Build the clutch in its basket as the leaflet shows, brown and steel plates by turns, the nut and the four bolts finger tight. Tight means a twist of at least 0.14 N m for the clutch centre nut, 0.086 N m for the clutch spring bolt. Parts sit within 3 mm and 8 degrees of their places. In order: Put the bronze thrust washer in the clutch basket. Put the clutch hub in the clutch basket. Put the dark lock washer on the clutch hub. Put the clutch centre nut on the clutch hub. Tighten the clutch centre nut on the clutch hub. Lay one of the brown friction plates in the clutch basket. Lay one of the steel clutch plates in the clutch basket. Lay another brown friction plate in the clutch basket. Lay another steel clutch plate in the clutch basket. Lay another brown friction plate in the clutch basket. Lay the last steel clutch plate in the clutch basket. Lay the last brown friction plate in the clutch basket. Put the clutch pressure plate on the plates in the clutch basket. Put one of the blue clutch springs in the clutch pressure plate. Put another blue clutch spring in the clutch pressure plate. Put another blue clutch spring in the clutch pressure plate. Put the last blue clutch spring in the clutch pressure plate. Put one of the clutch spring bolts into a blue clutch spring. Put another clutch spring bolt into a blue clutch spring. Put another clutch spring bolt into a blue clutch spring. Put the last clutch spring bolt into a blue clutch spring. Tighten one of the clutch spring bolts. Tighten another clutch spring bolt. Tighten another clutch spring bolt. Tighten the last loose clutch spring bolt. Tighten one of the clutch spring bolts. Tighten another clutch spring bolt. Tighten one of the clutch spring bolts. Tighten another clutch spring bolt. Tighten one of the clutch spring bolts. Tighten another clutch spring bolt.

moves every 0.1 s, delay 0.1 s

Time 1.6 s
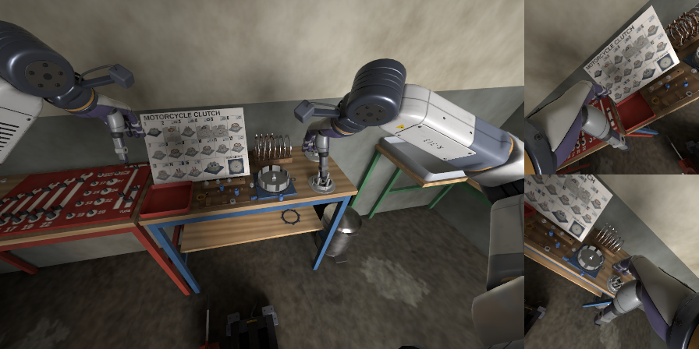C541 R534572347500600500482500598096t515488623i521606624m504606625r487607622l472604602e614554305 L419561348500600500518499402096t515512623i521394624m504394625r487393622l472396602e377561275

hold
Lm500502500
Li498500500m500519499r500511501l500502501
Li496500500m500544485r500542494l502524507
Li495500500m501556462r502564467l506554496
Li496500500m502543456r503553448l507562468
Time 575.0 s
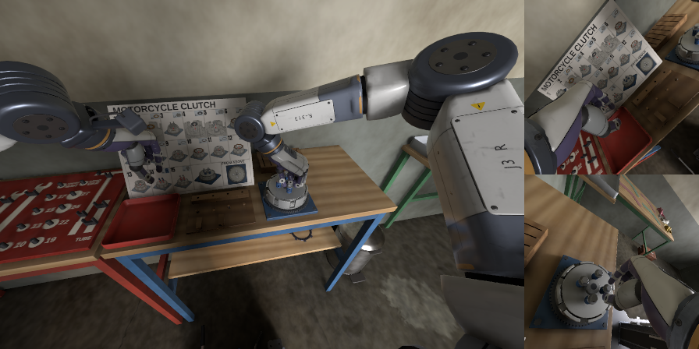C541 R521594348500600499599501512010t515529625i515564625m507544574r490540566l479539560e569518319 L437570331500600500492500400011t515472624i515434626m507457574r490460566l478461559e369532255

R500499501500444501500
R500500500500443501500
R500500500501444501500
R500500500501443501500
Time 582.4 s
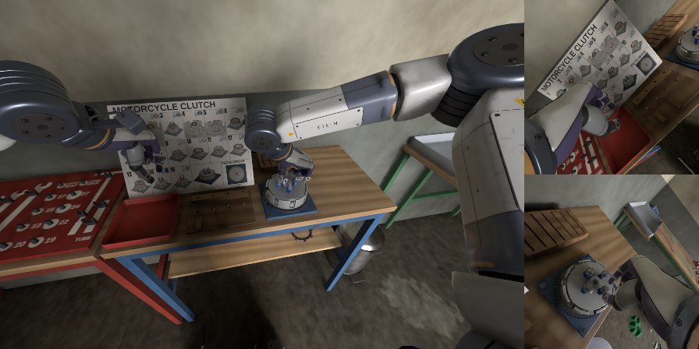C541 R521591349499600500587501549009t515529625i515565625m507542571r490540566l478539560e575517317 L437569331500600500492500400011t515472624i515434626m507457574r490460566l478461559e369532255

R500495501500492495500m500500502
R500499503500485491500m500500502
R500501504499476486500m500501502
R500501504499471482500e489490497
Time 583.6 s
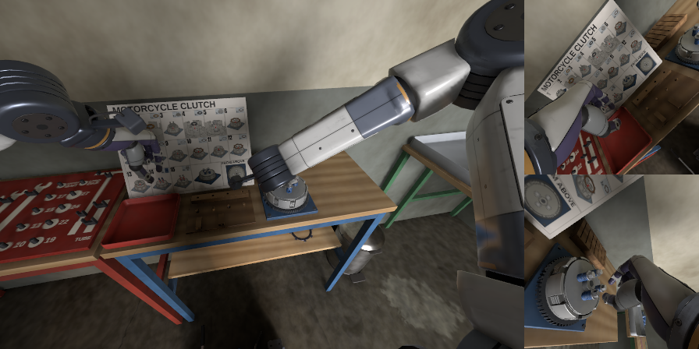C541 R524590353550582527488475596009t515529625i515564625m507543574r490540566l478539560e571509313 L437569331500600500492500400011t515472624i515434626m507457574r490460566l478461559e369532255

R504503502499468482500e531511498
R504503502499470482500e531512497
R503504502499474485500e531515497
R503505501500479488500e529518498
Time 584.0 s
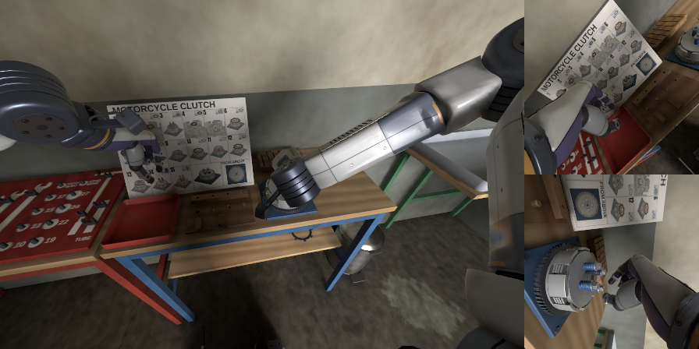C541 R525591355552568552439487578009t515529625i515564625m507543574r490540566l478539560e585514312 L437569331500600500492500400011t515472624i515434626m507457574r490460566l478461559e369532255

R502508501500487493500e520519501
R501509501500494497500e510514502
R500508501500498499500e503509503
R500505500e500504502
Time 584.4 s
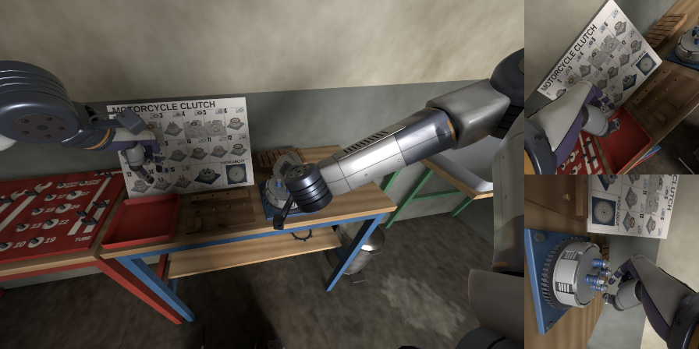C541 R525593356550564558429492570009t515529625i515564625m507543574r490540566l478539560e590519313 L437569331500600500492500400011t515472624i515434626m507457574r490460566l478461559e369532255

hold
R500501499
hold
R500501500
hold
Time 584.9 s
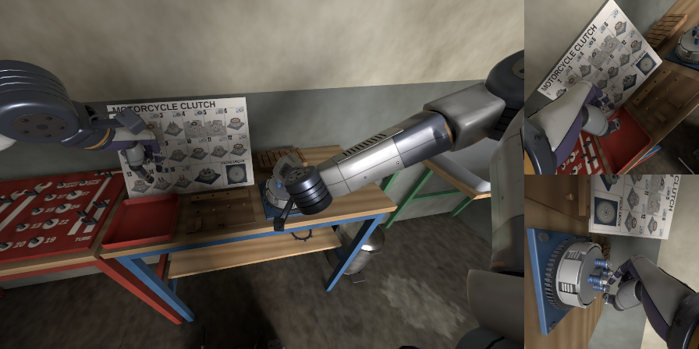C541 R526594356550564558429492570009t515529625i515564625m507543574r490540566l478539560e590521313 L437569331500600500492500400011t515472624i515434626m507457574r490460566l478461559e369532255

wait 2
R500499500t500506500i500495500
R500499500499499500500
Rt500506500
Rt501501499i501495500
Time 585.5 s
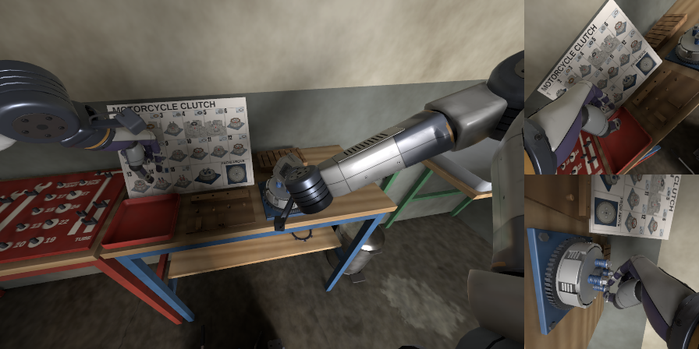C541 R526594356550564558428493569004t514533625i515560625m507543574r490540566l478539560e590520313 L437569331500600500492500400011t515472624i515434626m507457574r490460566l478461559e369532255

Ri501495500
Rt501502499i500498500
Rt502514496i502491496m500500499r500500499l501500499
R500500500500502500500t503523493i503482492m500500497r500500497l501500497
R499500500500509500500t504529489i505476488
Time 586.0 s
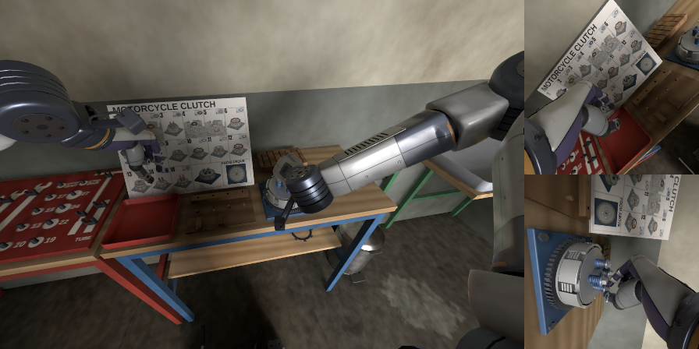C541 R526594356550564558428493569001t514535624i516557625m507543574r490540565l479539559e590520313 L437569331500600500492500400011t515472624i515434626m507457574r490460566l478461559e369532256

R498501502500516500500t502519494i503483493m500500497r500500497
R497500503500519500500t502515495i503485494m500500497r500500497l501501497
R498500502500519500500t503520492i503482492m500500497
R499501501500512500500t504524490i503479490m500500497r500500497
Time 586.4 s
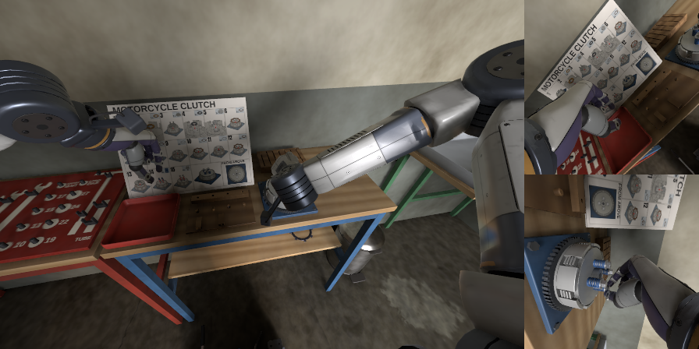C541 R526594356560564548442492581000t514535624i517557625m507543570r490540562l479539556e582520317 L437569331500600500492500400011t515472624i515434626m507457574r490460566l478461559e369532256

R499500500500505499500t505528488i504476488m500500497r500501497l500500498
Rt505524490i504480491m500500497l500500498
R499501500500500500500t505527488i503476488m500500497r500501497l500500498
Rt505530486i504473486m500500497l500501498
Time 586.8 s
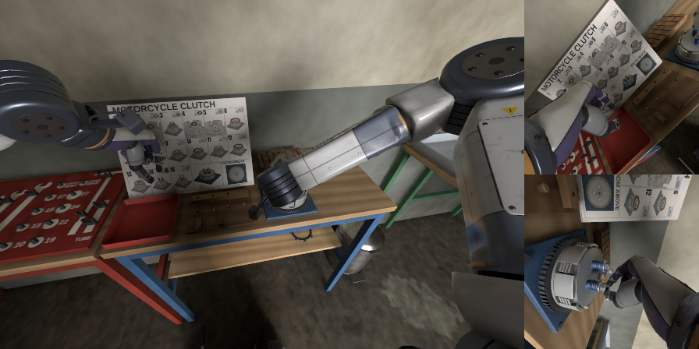C541 R525594356565564541452493587000t514536624i517557625m507544566r490541559l479540553e577520318 L437569331500600500492500400011t515472624i515434626m507457574r490460566l478461559e369532255

Rt505524490i504480491r500501498
R500500500m500501498
Rt506527488i505476489r499501499l500501499
Rt505520492i503483493r499501499
Rt504517494i502486495m500501499
R499500500500501500500r500501499
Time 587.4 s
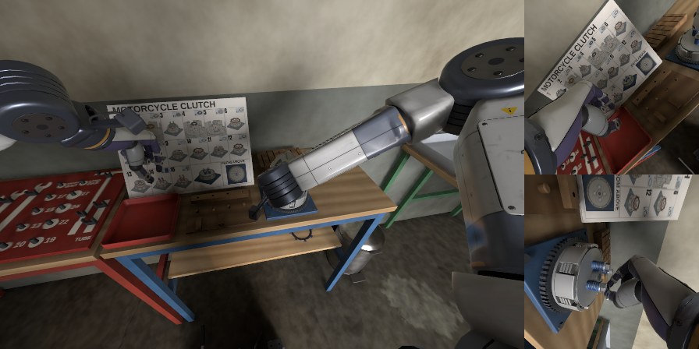C541 R525594356565564541452492587000t514536624i516557625m507545563r490542556l478542551e577521318 L437569331500600500492500400011t515472624i515434626m507457574r490460566l478461559e369532256

R499500501500508500500r500501500
R499500502500515500500
R499500502500512500500
R499500501
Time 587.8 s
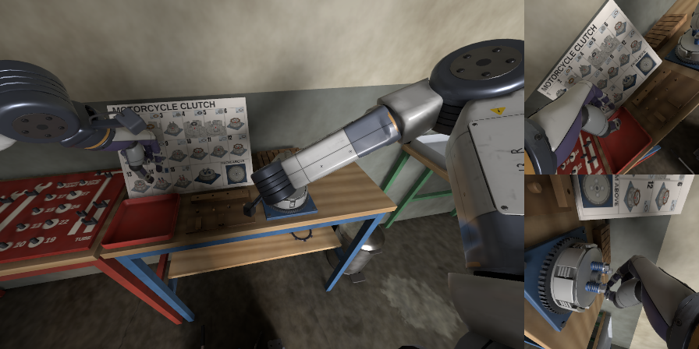C541 R525594356569564532464492593000t514536624i516557625m507545562r490543556l478542551e572522320 L437569331500600500492500400011t515472624i515434626m507457574r490460566l478461559e369532256

Rt505521492i503482492
Rt505519493i503484494
Rt505517494i503486494
hold
Rt505519493i503484494
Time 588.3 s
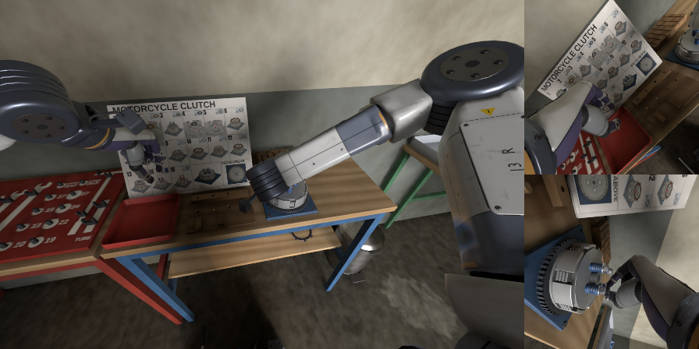C541 R525594356570564531465492593001t514536624i517557625m507545562r490543556l478542551e572522320 L437569331500600500492500400011t515472624i515434626m507457574r490460566l478461559e369532256

Rt505523491i503481492
Rt505526489i503478490
R499501501500505500500t505531486i502473486
R498503502499512500500t505534483i502470483
R498501502499514499500t506532484i505471485
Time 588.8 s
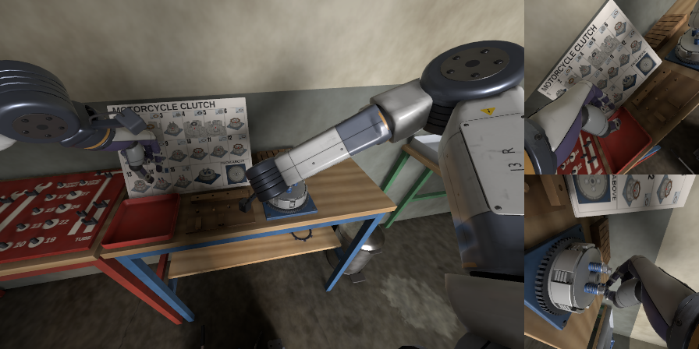C541 R525594356570564530468492594000t515536624i517557625m507545562r490543556l478542551e571522321 L437569331500600500492500400011t515472624i515434626m507457574r490460566l478461559e369532256

Rt506527488i503477489
R500500500500502500500t507531485i505474487
R500500500t508534483i506471485
Rt507535482i505469483
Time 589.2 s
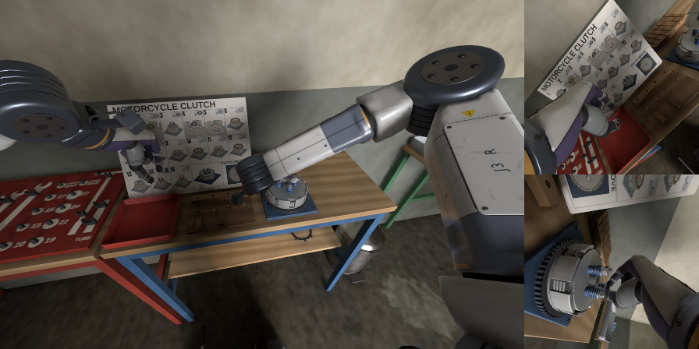C541 R525594356574564520479493598000t514537624i517557625m507545562r490543556l478542551e567523322 L437569331500600500492500400011t515472624i515434626m507457574r490460566l478461559e369532256

Rt507532484i505472485
Rt507527488i505477489
Rt507530486i505474487
Rt507529487i505475488
R500500500500502500500t506521492i503482493r500501499l500500499
R499500502500509500500t505517494i502487495
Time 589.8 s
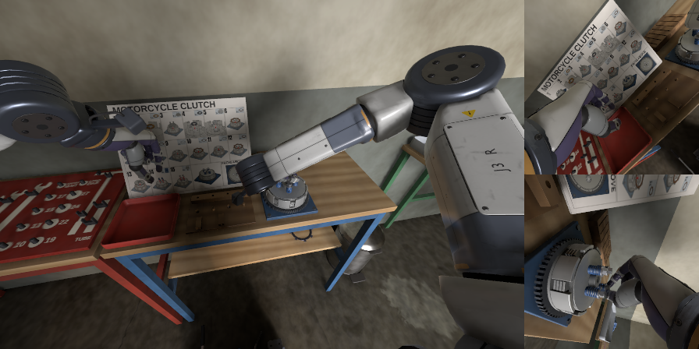C541 R525594356574564520479493598000t514537624i516557625m507545562r490543556l478542551e567523322 L437569331500600500492500400011t515472624i515434626m507457574r490460566l478461559e369532256

R499501503500514500500t505517494e483501503
R499501502500511500500l500500501
Rt506521492i503483493r500500501
R500500500t507525489i504480491
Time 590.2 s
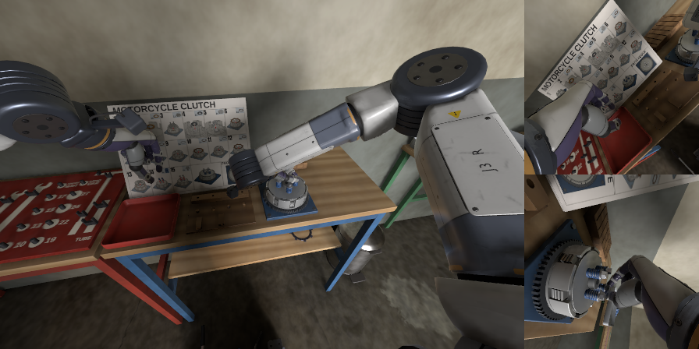C541 R525594356576564509494493600000t514536624i516557625m507545562r490544555l478542550e563524323 L437570331500600500492500400011t515472624i515434626m507457574r490460566l478461559e369532256

Rt507528487i505476489l501500500
Rt507531485i505473487
Rt507527488i505476489
Rt507524490i504480491
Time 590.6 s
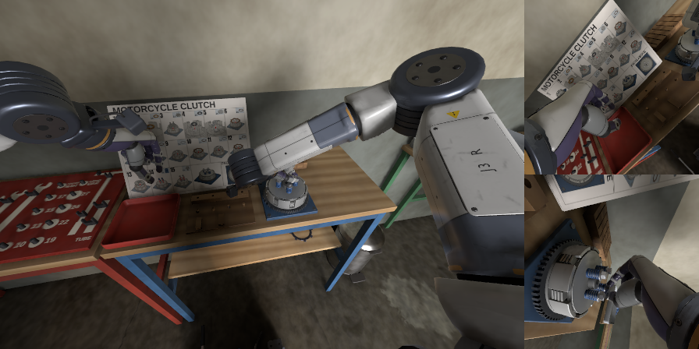C541 R525594356576564509494493600000t514536624i516558625m507545562r490544555l478542551e562523323 L437569331500600500492500400011t515472624i515434626m507457574r490460566l478461559e369532256

Rt507527488i505476489
Rt506520492i503483493r500500499
Rt503510497i501491497
Rt500501500i500499500r500500501
Rt500498500i500502500r500500501
Rt500496500i499504500
Rt501494500i499506500m500500502r500499502l500499501
Rt501494500i499506500m500498507r500498504l500499503
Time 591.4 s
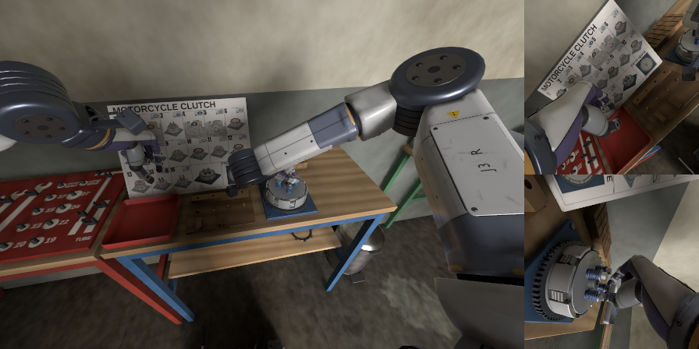C541 R525594356576564509494493600006t514532624i515561625m507545562r490543557l478542551e562523323 L437569331500600500492500400011t515472624i515434626m507457574r490460566l478461559e369532255

Rt501496500i500503500m500499505r500497506l501498506
Rt501499500m499500505r500499504l500499504
Ri500499500m499500502r500501503
Rt500501500m500500502r500500502l500500502
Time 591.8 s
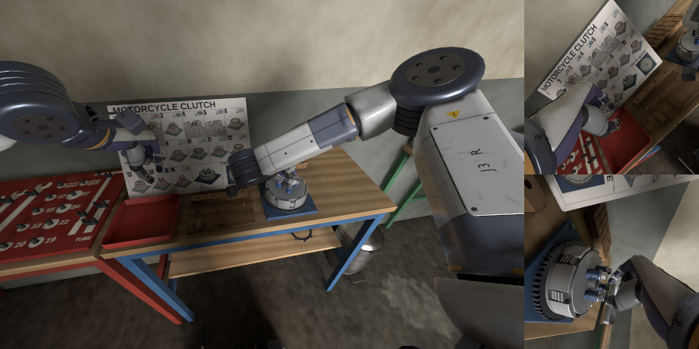C541 R525594356576564509494493600011t515528624i515565625m506544568r490541562l478540556e562524323 L437569331500600500492500400011t515472624i515434626m507457574r490460566l478461559e369532255

Rm500500502
Rm500500502r500500502
Rm500500502r500500502l500500502
Rm500500502
Rm500500502r500499501
Rm500500502r500499501
Rm500500502l501499501
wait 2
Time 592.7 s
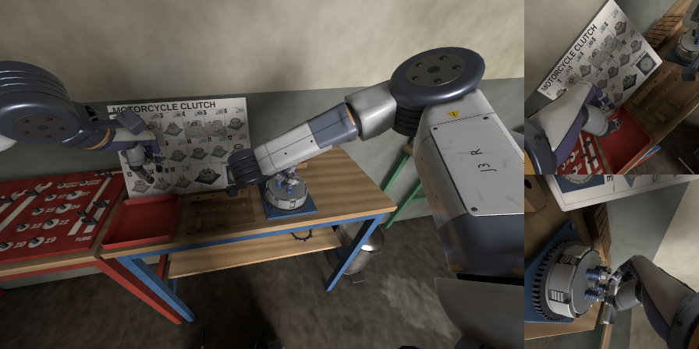C541 R525594356576564509494493600010t515529624i515564625m507544574r490540566l479539560e562523323 L437569331500600500492500400011t515472624i515434626m507457574r490460566l478461559e369532255

Rm500500501
R500500501
hold
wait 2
R500500498500490500500
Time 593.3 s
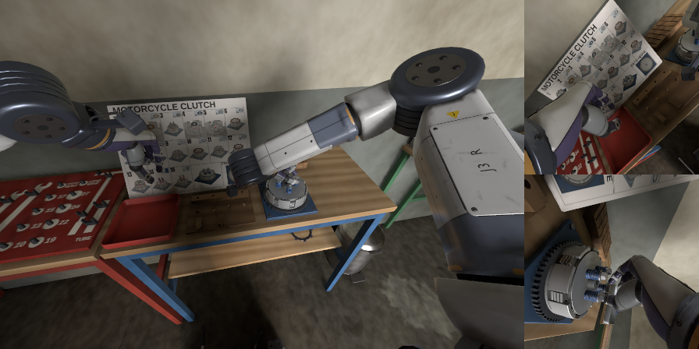C541 R525594356576564509494493600010t515529624i515564625m507544574r490540566l479539560e562524323 L437569331500600500492500400011t515472624i515434626m507457574r490460566l478461559e369532255

R500500497500482500500
R501499497500485500500
hold
hold
